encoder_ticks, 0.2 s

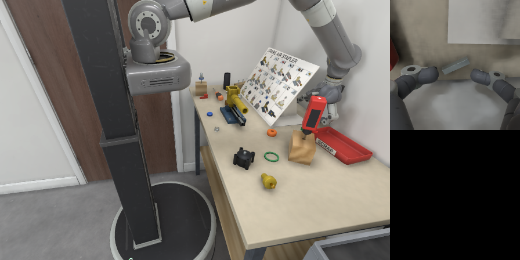R joints 13 67 7 66 -10 50 -110, 762 -77 849, 9 13 -99, 11 98 14, 48, tips 0 -37 158, 30 125 157, 0 34 161, -30 125 157. Torso joints 861. Base. Camera 2 -681 1295, 23 81 -54, 96 -28 -1
2201,2813,2128,2801,1930,2618,801,48,0,-37,158,30,125,157,0,34,161,-30,125,157,861,0,0,2048

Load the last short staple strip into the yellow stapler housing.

2195,2824,2127,2795,1934,2605,813,48,0,-37,158,30,124,157,0,34,161,-30,124,157,861,0,0,2048
